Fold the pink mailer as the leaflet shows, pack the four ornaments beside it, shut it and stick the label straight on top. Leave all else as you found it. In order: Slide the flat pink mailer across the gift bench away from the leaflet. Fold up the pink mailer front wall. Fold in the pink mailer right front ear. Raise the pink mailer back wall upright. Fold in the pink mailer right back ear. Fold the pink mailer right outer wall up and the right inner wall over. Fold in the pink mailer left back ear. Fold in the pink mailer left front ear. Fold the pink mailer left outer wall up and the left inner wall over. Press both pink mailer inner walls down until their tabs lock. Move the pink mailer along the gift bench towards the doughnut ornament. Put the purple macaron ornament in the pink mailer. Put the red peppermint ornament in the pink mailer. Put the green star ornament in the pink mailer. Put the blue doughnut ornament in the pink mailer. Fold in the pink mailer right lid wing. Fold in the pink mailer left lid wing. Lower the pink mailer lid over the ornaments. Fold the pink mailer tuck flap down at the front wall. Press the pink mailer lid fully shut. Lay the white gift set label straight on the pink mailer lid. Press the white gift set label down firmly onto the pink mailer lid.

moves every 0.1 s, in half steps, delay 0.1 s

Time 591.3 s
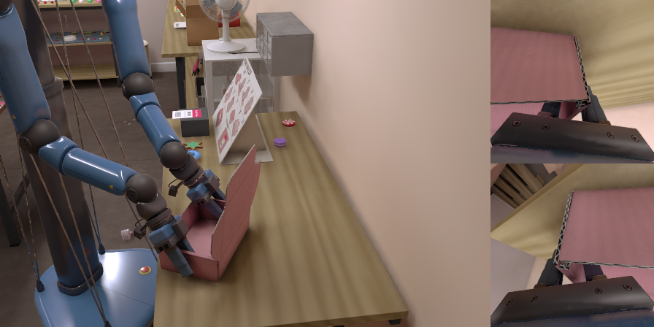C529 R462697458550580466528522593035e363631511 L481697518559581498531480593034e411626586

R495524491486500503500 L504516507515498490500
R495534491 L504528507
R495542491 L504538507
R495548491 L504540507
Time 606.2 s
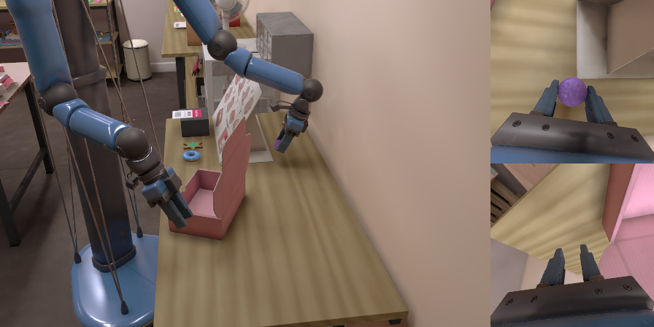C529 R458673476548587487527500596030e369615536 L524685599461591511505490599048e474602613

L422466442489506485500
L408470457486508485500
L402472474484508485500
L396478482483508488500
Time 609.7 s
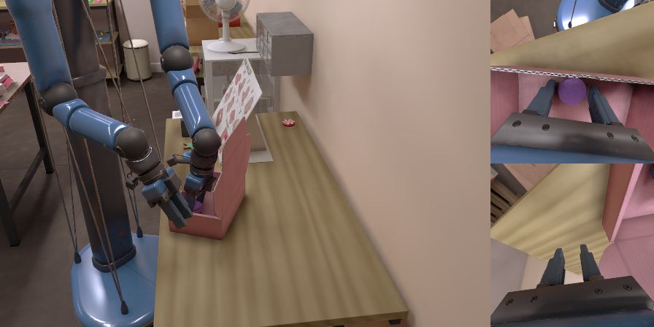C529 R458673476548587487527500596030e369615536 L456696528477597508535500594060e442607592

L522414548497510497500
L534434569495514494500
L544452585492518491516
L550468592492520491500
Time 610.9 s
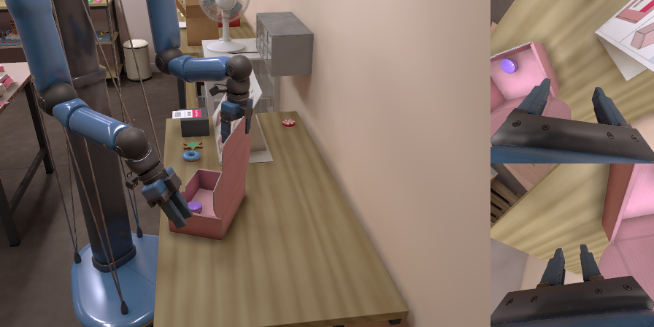C529 R458673476548587487527500596030e369615536 L489664573493600499569505572076e432616624

L594492557498518504500
L594500557498516504500
L593506559497516506500
L588508566495518507500
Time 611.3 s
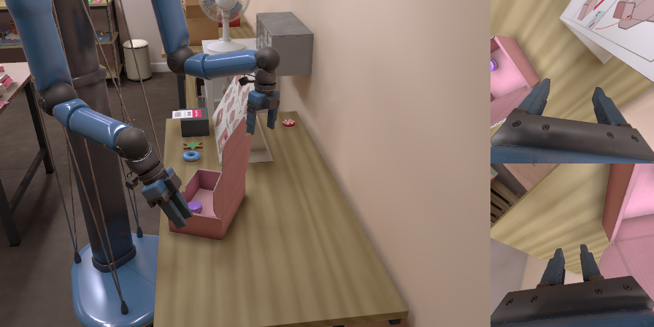C529 R458673476548587487527500596030e369615536 L507662584491600498577508563076e443614621

L579512574495518507500
L566516586497518506500
L552520594496518504500
L537530596491518505500
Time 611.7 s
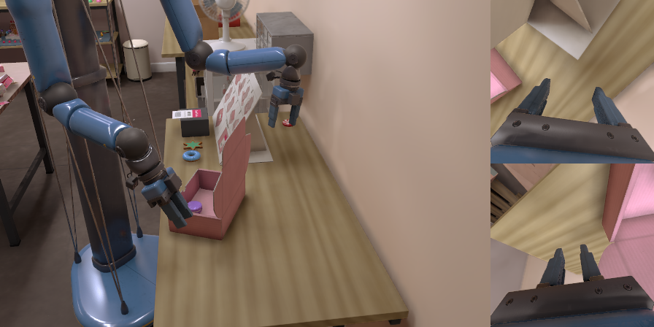C529 R458673476548587487527500596030e369615536 L526665602484599496585516550076e458611621

L523540596489518502500
L512550592486516502500
L507558587484514504500
L500566582483514502500
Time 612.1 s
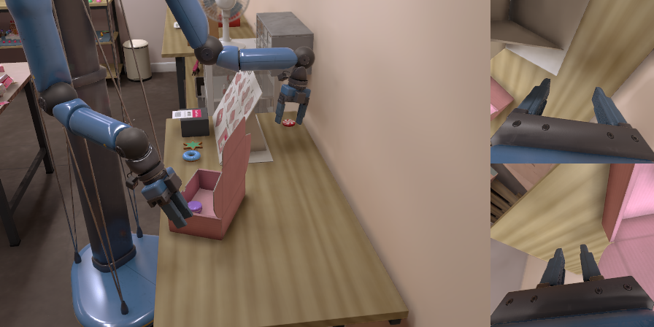C529 R458673476548587487527500596030e369615536 L532674622480597489590523537076e465608628

L496570581484512501500
L495566583494512500500
L501558589504512496500
L505546594516514494500
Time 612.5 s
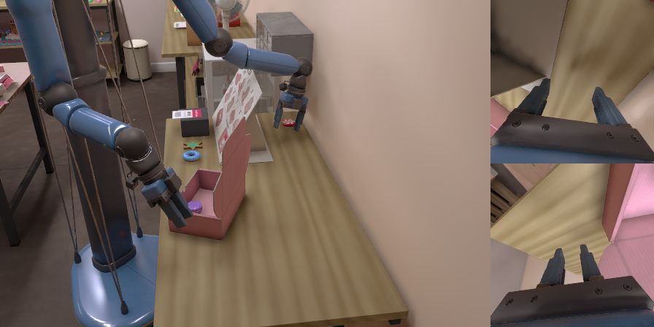C529 R458673476548587487527500596030e369615536 L532689641477595481593528525076e473603637

L509536595527514491500
L514524588533512488500
L514516580536510489500
L516510573536508489500
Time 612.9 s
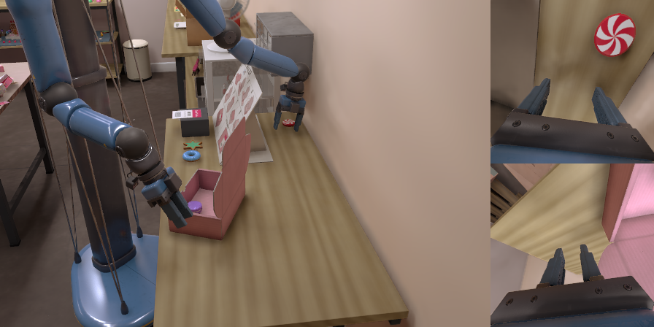C529 R458673476548587487527500596030e369615536 L534698661481598499596519519076e479599643

L515506563532508490500
L509502536519506494500
L502500511
hold
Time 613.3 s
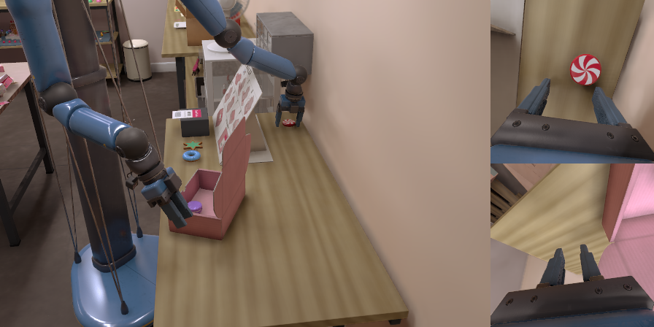C529 R458673476548587487527500596030e369615536 L536699674488597520598508516076e479599643

hold
L508504517510502496500
L514508539520506492497
L512510546524508491500
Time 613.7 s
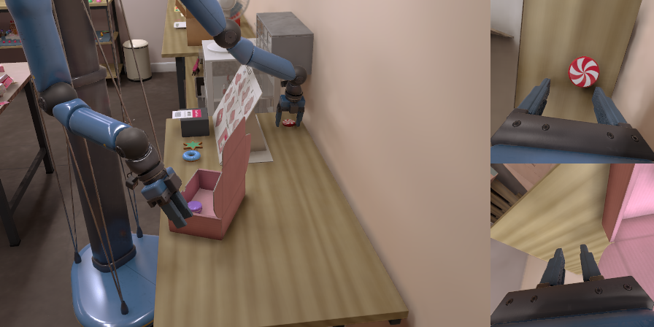C529 R458673476548587487527500596030e369615536 L537700676490597524599507516076e479598643

L505510544522508491500
L503504527512506495500
L500502508504502499500
L500500503501500499497
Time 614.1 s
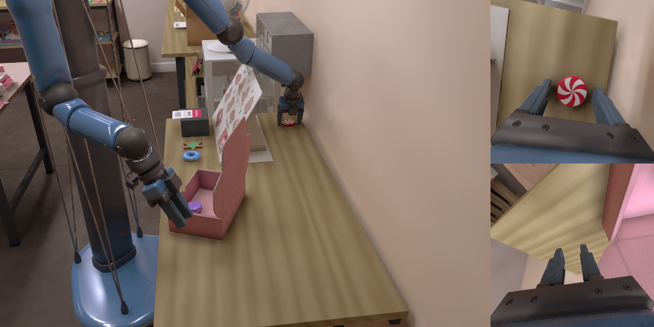C529 R458673476548587487527500596030e369615536 L539702684497593537599499511073e481596644

hold
L500502500500500500497
hold
L500500500500500500497
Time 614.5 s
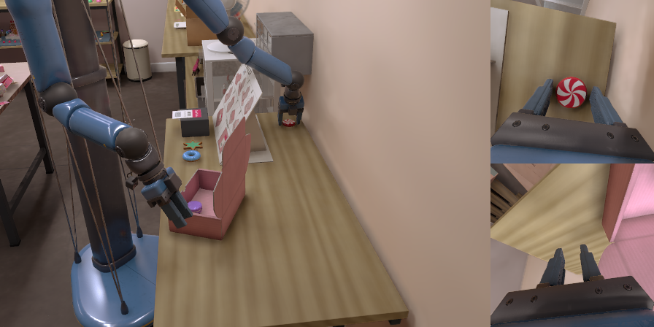C529 R458673476548587487527500596030e369615536 L538702685497592538599499511067e482596644

hold
L500500500500500500497
hold
L500500500500500500497
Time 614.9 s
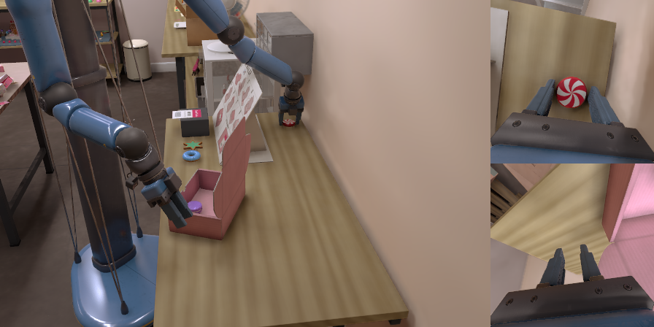C529 R458673476548587487527500596030e369615536 L538702685497592538599499511061e482596644

hold
L500500500500500500497
hold
L500500500500500500497
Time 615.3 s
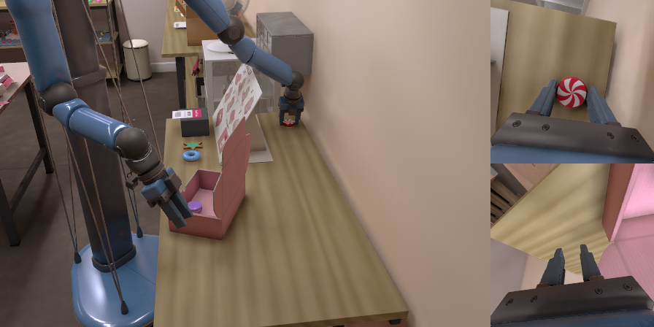C529 R458673476548587487527500596030e369615536 L538702685497592538599499511055e482596644

hold
L500500500500500500497
hold
hold
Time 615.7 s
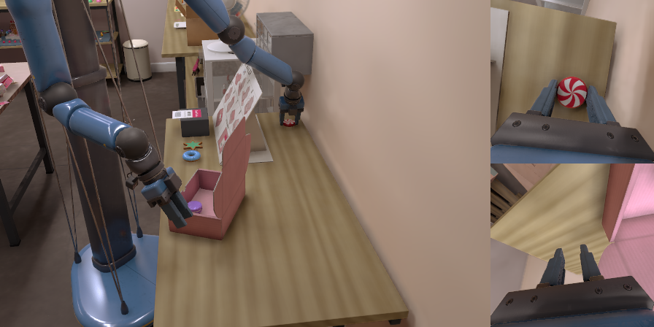C529 R458673476548587487527500596030e369615536 L538702685497592538599499511053e482596645

hold
hold
L495496483491496503500
L492492461481492504500
L491488446476488506500
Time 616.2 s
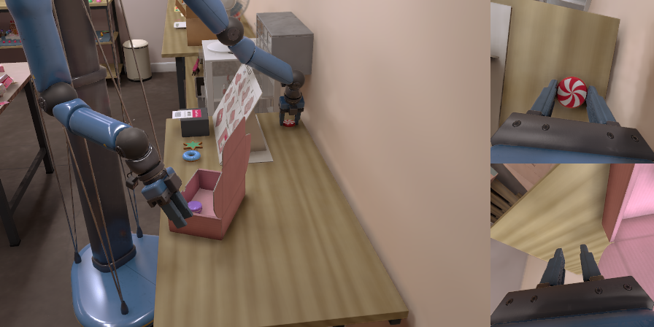C529 R458673476548587487527500596030e369615536 L538701682495594534599501513053e481597644

L488486437470486509500
L487486433468486510500
L486486432467486512500
L486484429466484510500
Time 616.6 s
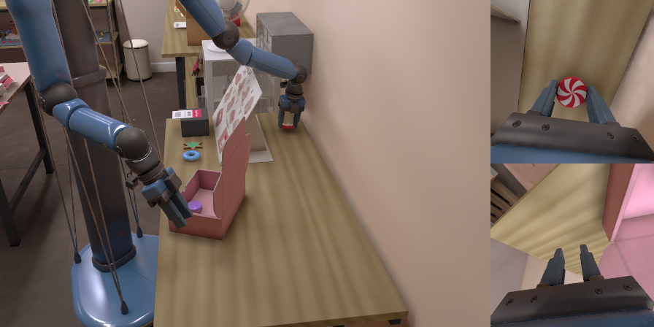C529 R458673476548587487527500596030e369615536 L535698668486598511597511522053e478599642

L487482427466484510500
L486478417467484512500
L489470409470482512500
L491464405478482509500
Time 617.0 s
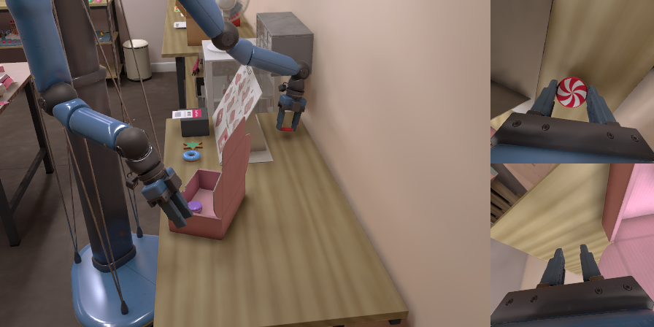C529 R458673476548587487527500596030e369615536 L532694650478596485592525529053e477600642

L498454404488486505500
L503446407504490502500
L507440414516492499500
L503440415521492497500
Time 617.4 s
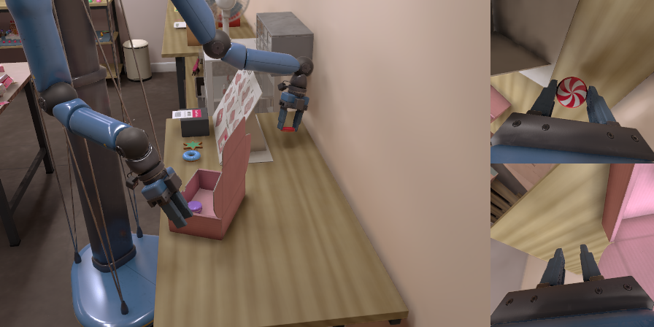C529 R458673476548587487527500596030e369615536 L532683630478595479588529537053e470605634

L495442412521490497500
L485448410517488495500
L475452408513486493500
L461460411510484493500
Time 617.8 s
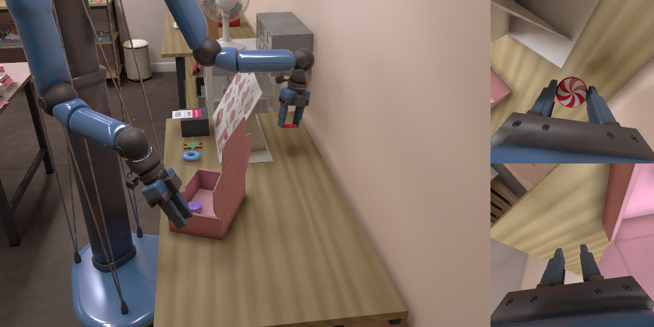C529 R458673476548587487527500596030e369615536 L530671610482598492586519547053e463609625

L448466415510484493500
L436476420509484492500
L426486426507486493500
L416494436507486493500
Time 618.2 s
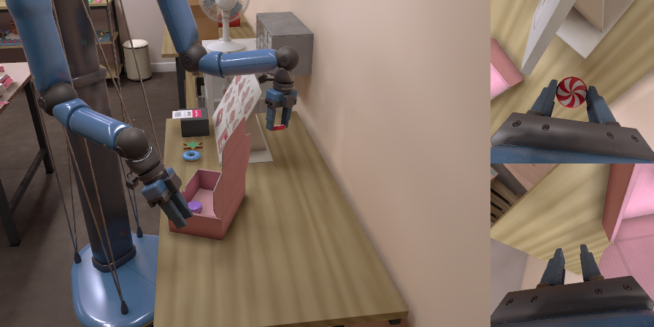C529 R458673476548587487527500596030e369615536 L518664591489599498580510559053e451612620

L410502444507486493500
L406510448504484496500
L406516451501482499500
L405524454503480503500
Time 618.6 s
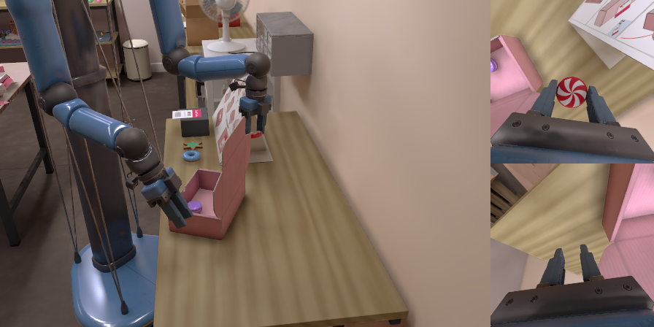C529 R458673476548587487527500596030e369615536 L498665579494600502573503568053e437615622

L408532454503478506500
L414534446503476509500
L423534435507474510500
L432532421510474510500
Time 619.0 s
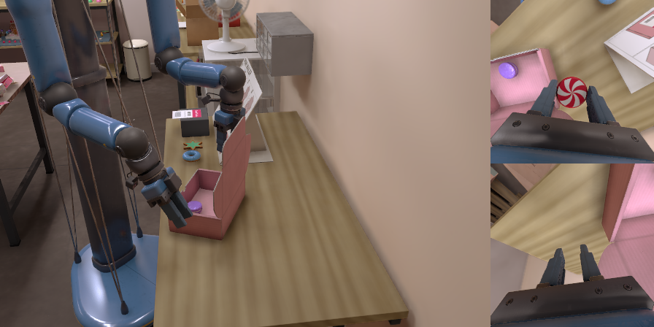C529 R458673476548587487527500596030e369615536 L478672568489599504560503580053e431616625

L440532414510474510500
L448544417510476510500
L457560428510480510500
L472582452504486507500
